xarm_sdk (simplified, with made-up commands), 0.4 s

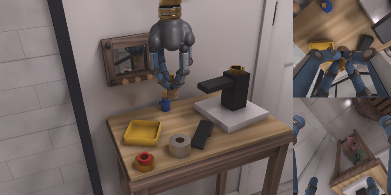R 496 -88 168, 0 0 -100, 0 100 0, 195, tips 0 -110 179, 109 0 179, 0 109 179, -109 0 179. L 672 450 184, -1 0 -100, 3 -100 0, 15, tips 0 17 179, 17 0 179, 0 -17 179, -18 0 178. Base. Camera 112 815 485, 79 -39 -46, -48 -88 -7
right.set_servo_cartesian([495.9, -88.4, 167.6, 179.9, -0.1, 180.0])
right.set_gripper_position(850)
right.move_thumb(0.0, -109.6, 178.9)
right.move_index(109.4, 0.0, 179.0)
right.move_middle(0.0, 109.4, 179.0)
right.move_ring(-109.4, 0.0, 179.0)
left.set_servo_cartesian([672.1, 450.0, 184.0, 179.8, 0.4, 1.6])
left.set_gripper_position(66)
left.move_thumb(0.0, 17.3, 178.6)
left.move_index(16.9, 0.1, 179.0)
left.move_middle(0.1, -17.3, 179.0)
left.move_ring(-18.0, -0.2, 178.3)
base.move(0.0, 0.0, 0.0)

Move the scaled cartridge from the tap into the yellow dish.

right.set_servo_cartesian([495.8, -87.7, 167.4, 179.9, -0.1, 180.0])
left.set_servo_cartesian([684.9, 540.7, 132.0, 180.0, -0.1, 1.6])
left.set_gripper_position(0)
left.move_thumb(0.0, -0.5, 168.4)
left.move_index(-9.5, -0.3, 162.5)
left.move_middle(0.1, 9.2, 162.6)
left.move_ring(7.0, -0.2, 162.4)
base.move(0.0, 0.1, 0.0)
